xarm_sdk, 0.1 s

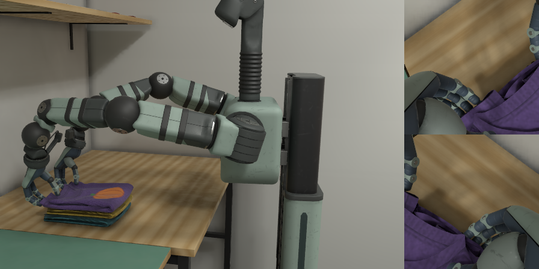R 598 31 68, -40 35 -84, 88 -9 -46, 31, tips 13 18 105, 18 62 106, 3 62 105, -11 62 102. L 612 145 70, -47 -26 -84, -88 9 46, 37, tips 12 -15 104, 18 -64 105, 3 -64 105, -10 -65 102. Base. Camera 81 1280 497, 9 -98 -20, -100 -9 2
right.set_servo_cartesian([597.8, 30.8, 68.3, -151.3, -15.9, 75.5])
right.set_gripper_position(330)
right.move_thumb(12.7, 17.8, 104.5)
right.move_index(17.7, 61.7, 105.6)
right.move_middle(3.1, 61.6, 105.1)
right.move_ring(-10.8, 62.1, 102.1)
left.set_servo_cartesian([612.2, 145.1, 70.2, 151.4, -16.0, -87.4])
left.set_gripper_position(386)
left.move_thumb(12.3, -14.8, 104.3)
left.move_index(17.6, -63.9, 105.4)
left.move_middle(2.9, -64.2, 105.4)
left.move_ring(-10.3, -64.5, 102.1)
base.move(0.0, 0.0, 0.0)

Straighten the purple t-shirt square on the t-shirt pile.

right.set_servo_cartesian([603.2, 29.8, 67.2, -154.5, -16.2, 76.4])
right.set_gripper_position(393)
right.move_thumb(12.7, 12.8, 104.5)
right.move_index(17.7, 65.7, 105.6)
right.move_middle(3.1, 65.6, 105.1)
right.move_ring(-10.8, 66.1, 102.1)
left.set_servo_cartesian([617.2, 143.3, 70.2, 154.6, -16.6, -88.3])
left.set_gripper_position(443)
left.move_thumb(12.3, -10.8, 104.3)
left.move_index(17.6, -67.9, 105.4)
left.move_middle(2.9, -68.1, 105.4)
left.move_ring(-10.3, -68.5, 102.1)
